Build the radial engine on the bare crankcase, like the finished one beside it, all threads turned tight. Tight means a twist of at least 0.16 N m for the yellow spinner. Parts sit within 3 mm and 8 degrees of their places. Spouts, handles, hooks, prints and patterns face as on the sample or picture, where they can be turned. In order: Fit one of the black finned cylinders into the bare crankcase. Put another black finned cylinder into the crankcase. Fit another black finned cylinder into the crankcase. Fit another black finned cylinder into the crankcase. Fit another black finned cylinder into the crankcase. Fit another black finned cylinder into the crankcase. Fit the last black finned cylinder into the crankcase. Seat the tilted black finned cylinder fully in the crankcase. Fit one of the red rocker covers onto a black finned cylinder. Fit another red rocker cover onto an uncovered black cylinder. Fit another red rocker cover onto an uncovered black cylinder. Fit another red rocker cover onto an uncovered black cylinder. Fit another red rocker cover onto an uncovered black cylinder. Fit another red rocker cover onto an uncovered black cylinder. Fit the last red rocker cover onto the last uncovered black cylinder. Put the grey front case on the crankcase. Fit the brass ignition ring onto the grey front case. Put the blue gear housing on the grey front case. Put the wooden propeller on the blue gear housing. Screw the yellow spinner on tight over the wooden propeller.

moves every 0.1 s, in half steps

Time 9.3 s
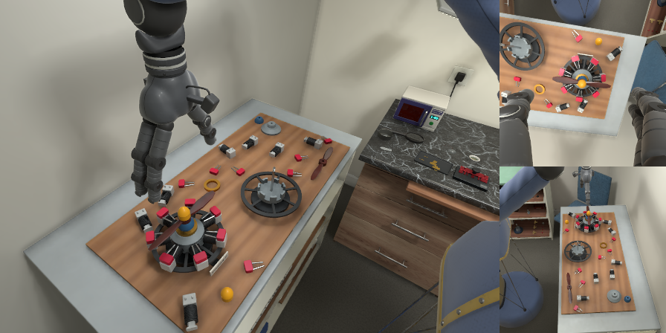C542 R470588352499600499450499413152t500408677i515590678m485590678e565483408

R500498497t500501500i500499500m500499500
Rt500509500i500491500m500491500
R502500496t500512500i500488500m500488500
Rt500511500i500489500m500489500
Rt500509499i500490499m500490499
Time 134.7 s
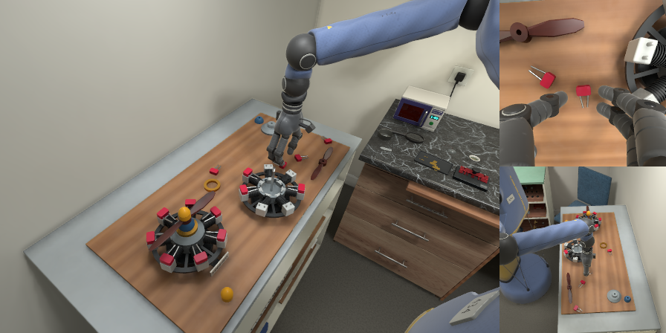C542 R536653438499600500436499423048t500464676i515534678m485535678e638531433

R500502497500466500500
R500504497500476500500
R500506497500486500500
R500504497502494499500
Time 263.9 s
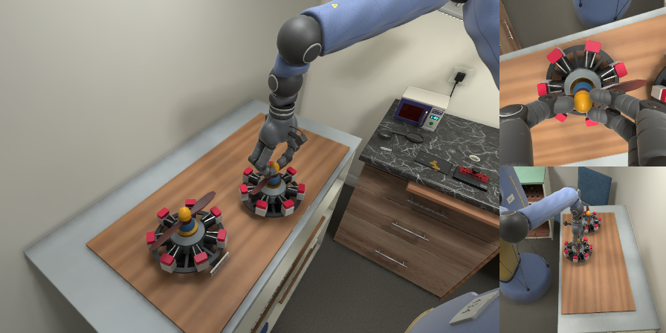C542 R522633397499600500415499448018t500477658i515519660m485518661e621517429

R503498498502594499500e502512506
R503500498500594500500
R502500496500596500500e505514506
R502498496500596500500
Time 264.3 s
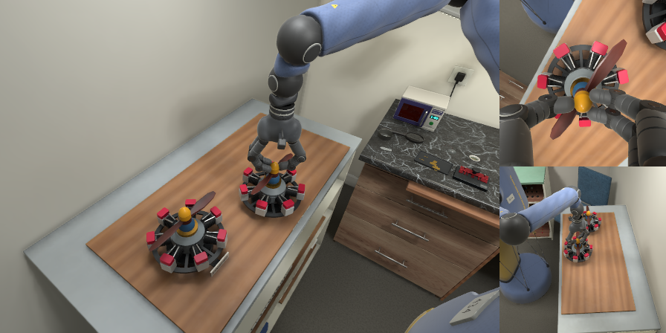C542 R522633397499600500401499517018t500477658i515518660m485518661e621519430

R502498496500594500500
R502500496500584500500e500496497
R502498496502566499500e499470488
R502498496502540499500
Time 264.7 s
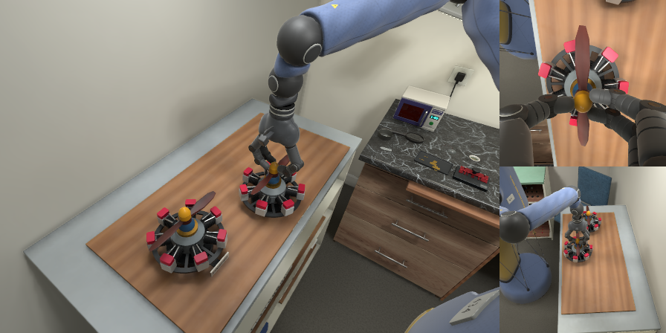C542 R522633397500600500426499567018t500477658i515519660m485518661e621517429

R502498496500516500500
hold
hold
Rt500503499i500496498m500495497
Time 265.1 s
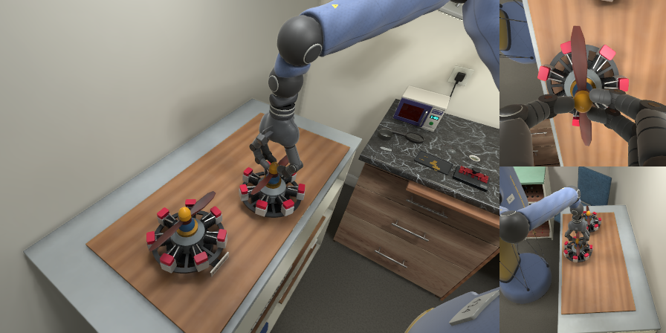C542 R522633397499600500428499570018t500477658i515519660m485518661e621516429

R502498496500494500500t500501499i500499499m500498499
R502498496500482500500t500499500i500501500m500501500e502498499
R502498496500466500500t500498500i500502500m500502500
R500498497500438500500t500496500i500503500m500504500
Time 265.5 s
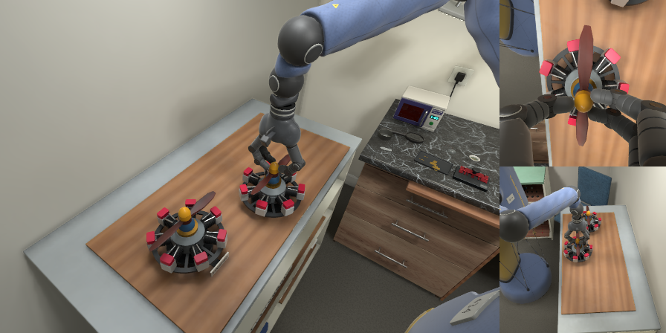C542 R523633397499600500416499555021t500476658i515521661m485519661e621516428

R500498497500416500500t500495500i500504500m500505500e499494496
R500498497500408500500t500497500i500506499m500508499
R500496497500406500500i500504499m500506499e501490494
R499498498502404499500i500502500m500503500
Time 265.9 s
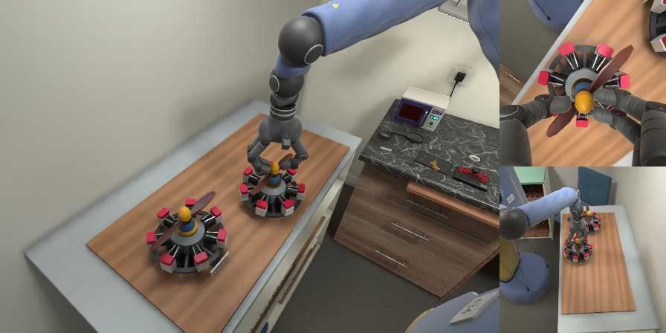C542 R523633397499600500401499488031t500472658i515526660m485526660e621513427

R499496498502404499500m500501500e498492497
R499498498500406500500
R499496498500406500500e502492496
R500498497500406500500
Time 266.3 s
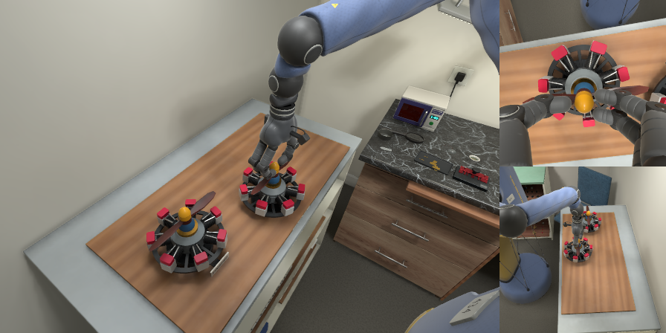C542 R522633398499600500426500432031t500472658i515526660m485526660e620511426

R500496497500404500500e501488494
R499498498500404500500
R498496497500406500500e498490494
R499498496500406500500
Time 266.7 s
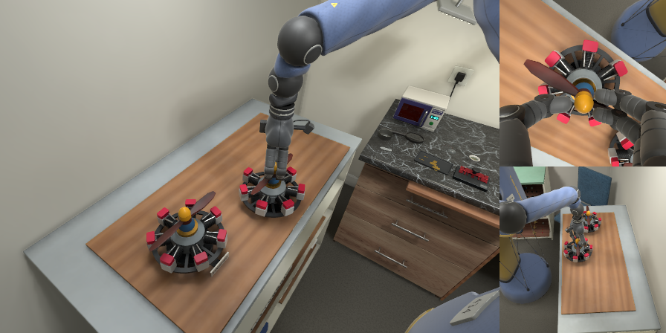C542 R522633398499600500498500400031t500472658i515526660m485526660e620508425

R500496497500406500500e498490494
R500498497500406500500
R498496497500406500500e498490494
R498498497502406499500
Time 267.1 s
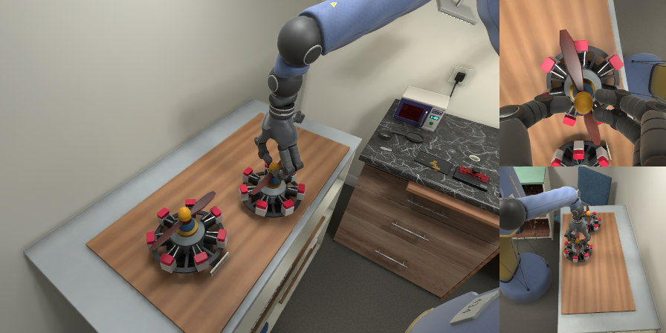C542 R522633398500600500564500423031t500472658i515526660m485526660e619505423

R499496496500406500500e498488494
R499496496500404500500
R500496497500404500500e501490494
R500498497500406500500
